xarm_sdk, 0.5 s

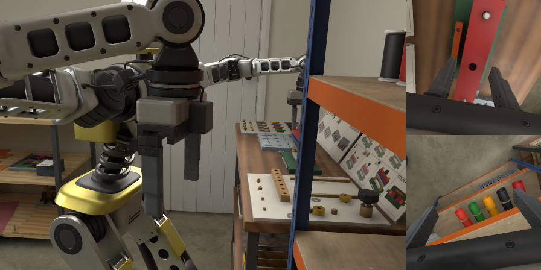R 291 -391 221, 0 0 -100, 0 100 0, 110. L 403 439 143, 0 0 -100, -97 -26 0, 48. Base. Camera 464 -788 399, -31 92 -24, 94 33 2
right.set_servo_cartesian([291.2, -391.2, 220.6, -180.0, 0.0, 180.0])
right.set_gripper_position(850)
left.set_servo_cartesian([402.8, 438.9, 142.6, -180.0, -0.3, -75.0])
left.set_gripper_position(370)
base.move(0.0, 0.0, 0.0)

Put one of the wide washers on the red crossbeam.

right.set_servo_cartesian([291.3, -391.5, 220.5, -180.0, 0.0, 180.0])
left.set_servo_cartesian([425.0, 339.8, 142.3, -180.0, -0.2, -75.1])
left.set_gripper_position(347)
base.move(-0.1, 0.0, 0.0)
